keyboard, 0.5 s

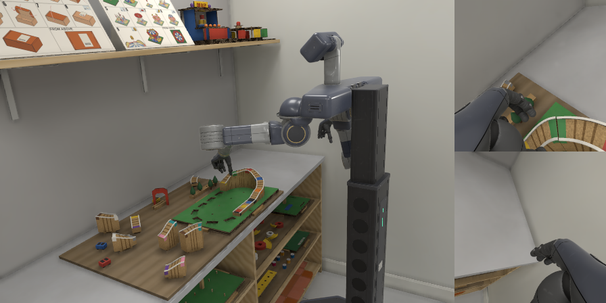R 512 553 1987, 1 100 0, -29 0 96, 96, tips 15 -12 123, 21 106 124, 4 106 125, -13 107 122, -28 104 102. L -50 604 1703, 18 97 14, 59 0 -81, 46, tips 15 -16 125, 23 -78 126, 6 -78 125, -10 -39 63, -21 -39 59. Base. Camera 725, -2 28 96, 100 8 0

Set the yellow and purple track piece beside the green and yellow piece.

L> r29 ring 0 -1 1
